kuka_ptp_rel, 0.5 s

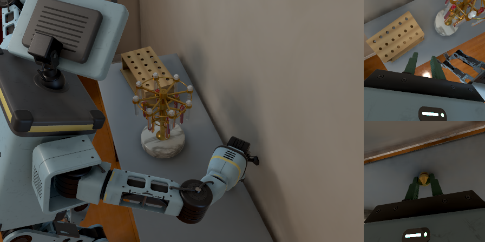R joints 101 41 -89 71 82 -78 44, 595 -322 25, -1 0 -100, -23 -97 0, 28. L joints -19 102 71 122 113 -79 -6, 423 309 344, 28 -34 -90, -79 -62 0, 33. Torso joints 404. Base. Camera -10 -860 1220, 38 56 -74, 85 -52 5

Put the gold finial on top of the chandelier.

R: PTP_REL {A1 4.58, A2 1.27, A3 -0.41, A4 4.29, A5 1.97, A6 -3.80, A7 -0.79}
R: GRIP(0.0)
L: PTP_REL {A1 0.08, A2 -0.04, A3 0.06, A4 -0.02, A5 0.05, A6 -0.08, A7 -0.03}
